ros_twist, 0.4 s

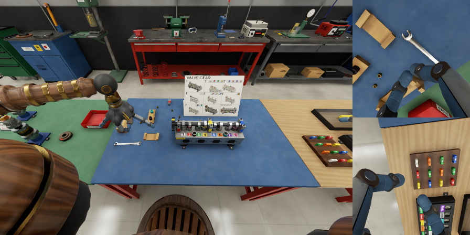R 500 -795 257, 0 0 -100, 74 -67 0, 39, tips 0 -29 179, 145 0 158, 0 29 178, -140 0 163. L 460 354 149, 0 0 -100, -99 -17 0, 0, tips 0 10 179, 145 0 158, 0 -9 179, -147 0 157. Base. Head 10 48. Camera 112 12 690, 65 12 -75, 18 -98 0

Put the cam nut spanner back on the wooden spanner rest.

right_twist: {linear: {x: 0.000, y: 0.000, z: 0.000}, angular: {x: 0.00, y: 0.00, z: 0.00}}
right_gripper: {position: 0.039}
right_thumb: {thumb_x: 0.000, thumb_y: 0.000, thumb_z: 0.000}
right_index: {index_x: 0.000, index_y: 0.000, index_z: 0.000}
right_middle: {middle_x: 0.000, middle_y: 0.000, middle_z: 0.000}
right_ring: {ring_x: 0.000, ring_y: 0.000, ring_z: 0.000}
left_twist: {linear: {x: 0.015, y: 0.009, z: 0.001}, angular: {x: 0.00, y: 0.00, z: 0.00}}
left_gripper: {position: 0.000}
left_thumb: {thumb_x: 0.000, thumb_y: -0.008, thumb_z: -0.006}
left_index: {index_x: -0.016, index_y: 0.000, index_z: 0.013}
left_middle: {middle_x: 0.000, middle_y: 0.012, middle_z: -0.006}
left_ring: {ring_x: 0.009, ring_y: 0.000, ring_z: 0.008}
cmd_vel: {linear: {x: 0.000, y: 0.000}, angular: {z: 0.000}}
head: {pan: 0.00, tilt: 0.00}
